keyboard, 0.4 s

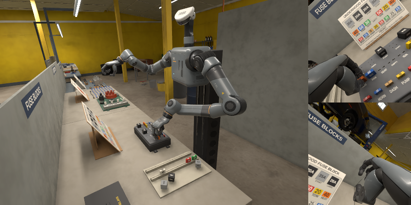R -368 192 1220, -38 92 -12, -88 -40 -25, 13, tips 17 26 108, 26 67 109, 6 44 75, -13 41 67. L -12 548 897, -5 100 -2, 89 6 45, 2, tips 16 -36 121, 24 -54 124, 6 -54 124, -14 -43 57. Base. Camera 626, -2 33 94, 100 6 0

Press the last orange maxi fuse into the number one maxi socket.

L> d1 r1 z2 thumb -7 42 25 index 2 -25 13 middle 0 -24 15
